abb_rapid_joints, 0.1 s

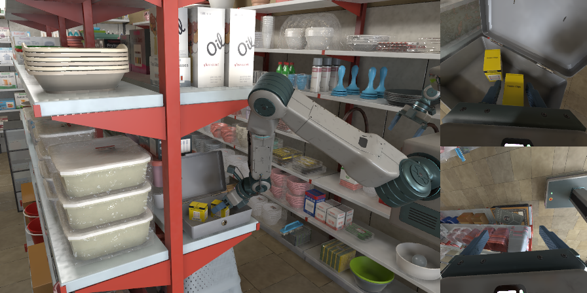R joints 12 113 122 125 -64 120, 443 -390 1313, 28 33 -90, -96 11 -26, 110. L joints -43 139 120 -153 45 138, 586 480 1110, 64 38 -67, 51 -86 -1, 54. Torso joints 844. Camera -363 1070 1682, 81 -51 -29, -53 -85 2
T_ROB_R: MoveAbsJ [11.5,112.8,121.8,125.2,-64.3,120.2], vmax, fine, tool0;
T_ROB_R: g_MoveTo 110.0;
T_ROB_L: MoveAbsJ [-42.7,139.5,119.7,-152.9,45.4,138.2], vmax, fine, tool0;
T_ROB_L: g_MoveTo 53.8;
Set_torso [844.3];

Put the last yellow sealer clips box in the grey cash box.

T_ROB_R: MoveAbsJ [11.7,112.6,121.9,125.0,-64.5,120.3], vmax, fine, tool0;
T_ROB_L: MoveAbsJ [-40.3,138.6,121.2,-151.1,46.0,135.8], vmax, fine, tool0;
